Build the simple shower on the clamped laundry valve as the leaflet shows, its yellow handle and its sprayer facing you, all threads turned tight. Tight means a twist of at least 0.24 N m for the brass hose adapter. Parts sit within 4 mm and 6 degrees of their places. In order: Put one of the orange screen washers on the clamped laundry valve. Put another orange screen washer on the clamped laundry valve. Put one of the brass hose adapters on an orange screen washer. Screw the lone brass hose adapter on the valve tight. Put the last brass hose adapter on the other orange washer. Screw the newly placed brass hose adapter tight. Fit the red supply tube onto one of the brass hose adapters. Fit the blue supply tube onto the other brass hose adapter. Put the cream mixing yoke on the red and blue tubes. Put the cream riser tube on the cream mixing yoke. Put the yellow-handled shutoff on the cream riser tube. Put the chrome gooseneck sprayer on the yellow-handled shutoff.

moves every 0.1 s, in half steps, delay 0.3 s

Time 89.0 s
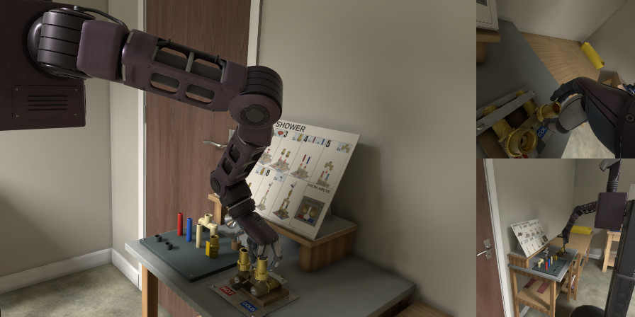C513 R519603454500600500589500455034t513516605i520563606m505563605r491535549l482533545e508509422

R500498500500386500500
R500498500502384500500e485484427
R500500500502386500500r500501501
R502498500502386500500
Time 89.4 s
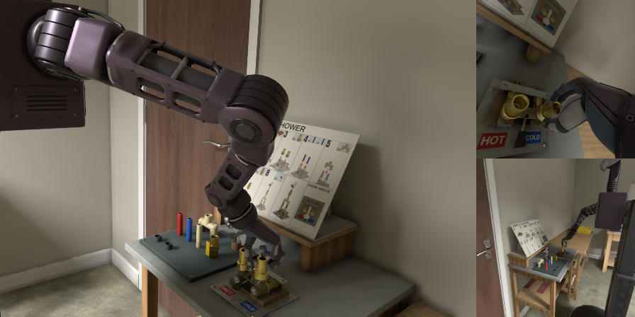C513 R518603454500600499596501529033t513516605i520562606m505562605r492533554l482533549e505512399

R502498500502386500500
R502498502500386500500
R500498502500386500500e515494549
R499496504500386502500e507516546
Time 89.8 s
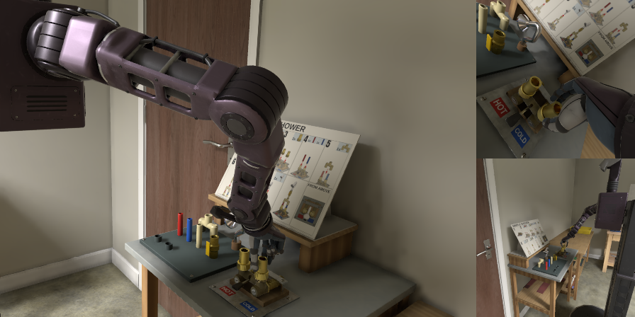C513 R518603454500600499555500583033t513516605i520562606m505562605r492534555l482533550e504508390

R498498500498386502500e501536545
R496500497496386501500
R496500497498386500500
R496498501498404502500
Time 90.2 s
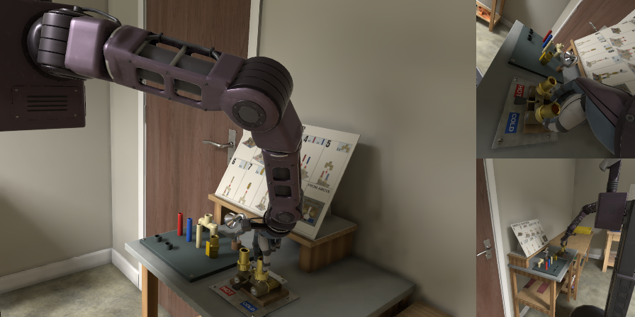C513 R519602454501600501471499596033t513516605i520562606m505562605r492534555l482533550e507506398

R495498503498446502500
hold
R496498499500498500500
hold
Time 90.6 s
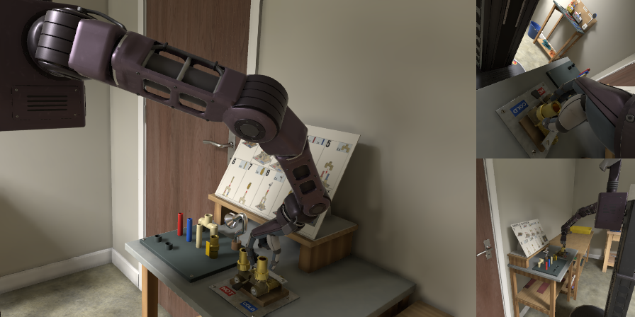C513 R519603453501600500414501551033t513516605i520562606m505562605r492534555l482533550e507512411

hold
hold
hold
hold
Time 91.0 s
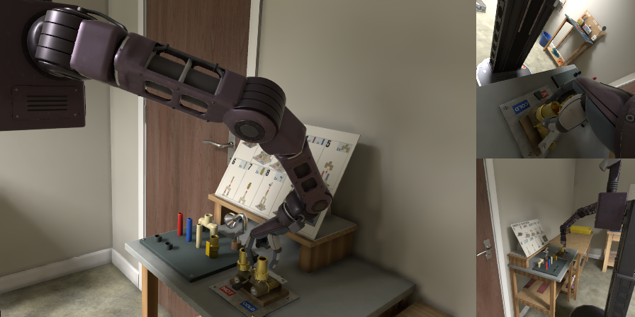C513 R519602453500600500410500544033t513516605i520562606m505562605r492534555l482533550e507513414

R496498501
hold
hold
hold
Rt500505500i500494500m500495500
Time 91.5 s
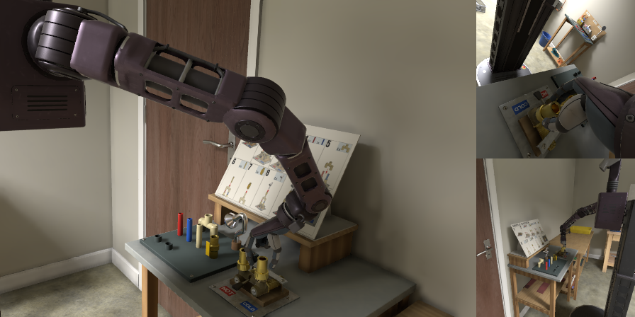C513 R519602454500600500410500544033t513516605i520562606m505562605r492534555l482533550e507513414

hold
Rt500505500i500493500m500495500
Rt499505500i500493500m500495500
Rt499500500i500493500m500495500
Rm500495500
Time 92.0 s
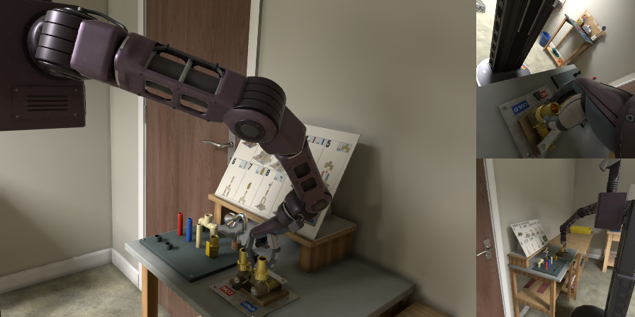C513 R519602454500600500410500544024t513520605i520557606m505557605r492534555l482533550e507513414

Ri499499499m500495500
Rt501506499i499495499m500499499
Rt501513497i499492498m500497498r500500499l500500499
Rt501516496i499491497m500495497r500500497l501500498
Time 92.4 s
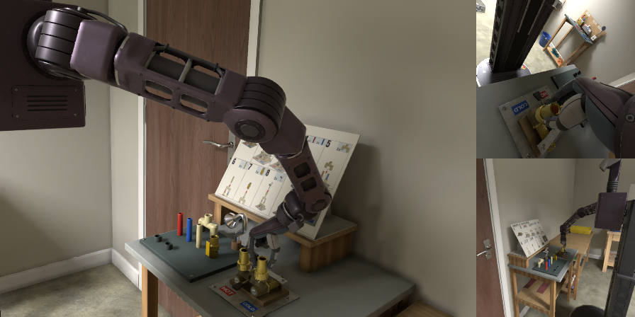C513 R519602454500600500410500544020t512520605i521552606m505552606r492534555l482533550e507513414

R498500500500518500500i498491497
R498500498500556500500t502513497l501501498
R500500498500590498500r500500498l501500498
R500500498500606498500t503515496i498490497m499494497r500500498l500500498
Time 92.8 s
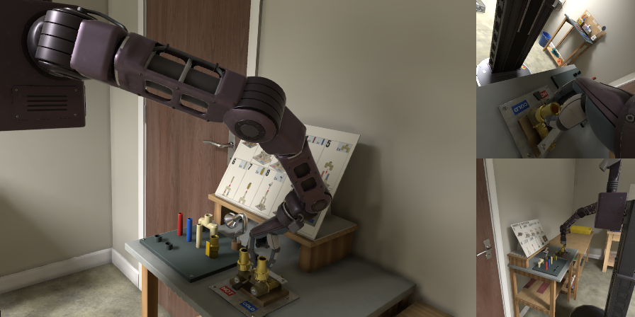C513 R519602454500600500410500544017t512522604i521552606m506552605r492534553l482533548e507513414

R500500498502610498500t503517495i498489496m499492496r500500498l500500498
R498500498502610500500t504518494i498488496m499491496r500500498l500500498
R498500498502610500500r500500498
R498500500500608500500t504517495r500501498l500501498
